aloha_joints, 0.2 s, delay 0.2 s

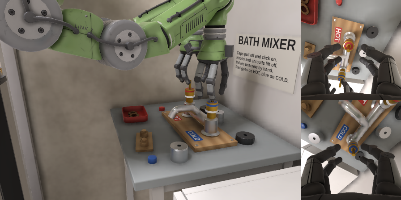R joints -20 1 60 55 114 154 96, 514 -44 150, 0 0 -100, 79 62 0, 46, tips 19 -31 146, 18 31 146, -18 31 147, -18 -31 147. L joints -11 -3 68 49 63 -151 -95, 528 114 155, 0 0 -100, 98 20 0, 46, tips 19 31 147, 18 -31 146, -18 -32 147, -18 31 146. Torso joints 736. Base. Camera 178 -641 341, 24 92 -30, 97 -25 -2
[-0.186, -0.048, 1.180, 0.861, 1.097, -2.639, -1.654, 0.37, 0.019, 0.031, 0.147, 0.018, -0.031, 0.146, -0.018, -0.032, 0.147, -0.018, 0.031, 0.146, -0.342, 0.010, 1.048, 0.960, 1.995, 2.697, 1.674, 0.37, 0.019, -0.031, 0.146, 0.018, 0.031, 0.146, -0.018, 0.031, 0.147, -0.018, -0.031, 0.147, 0.736, 0.000, 0.000, 0.000]

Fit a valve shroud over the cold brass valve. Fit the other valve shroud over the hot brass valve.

[-0.218, 0.137, 1.174, 0.586, 0.938, -2.435, -1.100, 0.37, 0.019, 0.031, 0.147, 0.018, -0.032, 0.147, -0.018, -0.031, 0.147, -0.018, 0.031, 0.146, -0.299, -0.394, 1.415, 0.991, 1.993, 2.701, 1.202, 0.37, 0.019, -0.031, 0.147, 0.018, 0.031, 0.146, -0.018, 0.032, 0.146, -0.018, -0.031, 0.147, 0.736, 0.000, 0.000, 0.000]
